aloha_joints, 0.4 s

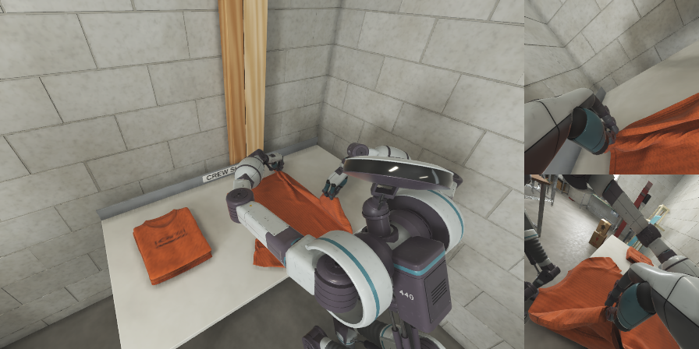R joints 61 74 -24 133 110 -73 -39, 471 -235 176, 1 6 -100, 3 100 6, 0, tips 22 52 151, 31 68 154, 6 66 153. L joints 109 8 -87 53 -57 38 126, 912 -226 67, 9 -34 -94, -23 91 -35, 0, tips 21 -57 149, 31 -67 154, 6 -65 151. Torso joints 387. Base. Camera -85 572 1004, 66 -44 -61, -54 -84 2
[1.899, 0.141, -1.523, 0.921, -0.996, 0.671, 2.197, 0.00, 0.021, -0.057, 0.149, 0.031, -0.067, 0.154, 0.006, -0.065, 0.151, 1.068, 1.291, -0.411, 2.324, 1.913, -1.271, -0.686, 0.00, 0.022, 0.052, 0.151, 0.031, 0.068, 0.154, 0.006, 0.066, 0.153, 0.387, 0.000, 0.000, 0.000]

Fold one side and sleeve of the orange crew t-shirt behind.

[1.884, 0.151, -1.501, 0.924, -0.982, 0.675, 2.167, 0.00, 0.024, -0.071, 0.144, 0.029, -0.053, 0.148, 0.006, -0.064, 0.151, 1.129, 1.230, -0.449, 2.340, 1.858, -1.326, -0.616, 0.00, 0.024, 0.069, 0.144, 0.029, 0.054, 0.148, 0.006, 0.062, 0.151, 0.387, 0.000, 0.000, 0.000]
